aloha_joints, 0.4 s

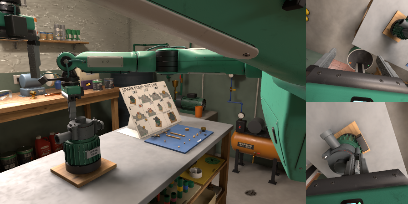R joints 89 13 -87 43 -93 90 158, 800 -143 1034, 1 1 -100, 80 -60 0, 12. L joints 114 33 -99 81 -71 97 -133, 657 194 1225, 0 0 -100, 0 -100 0, 110. Torso joints 687. Base. Camera 229 518 1265, 33 -92 -21, -94 -34 -1
[1.987, 0.572, -1.734, 1.407, -1.240, 1.692, -2.314, 1.00, 1.550, 0.220, -1.516, 0.759, -1.623, 1.575, 2.759, 0.11, 0.687, 0.000, 0.000, 0.000]

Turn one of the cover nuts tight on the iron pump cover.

[1.987, 0.572, -1.734, 1.408, -1.240, 1.692, -2.314, 1.00, 1.550, 0.219, -1.514, 0.753, -1.622, 1.580, 2.847, 0.00, 0.687, 0.000, 0.000, 0.000]
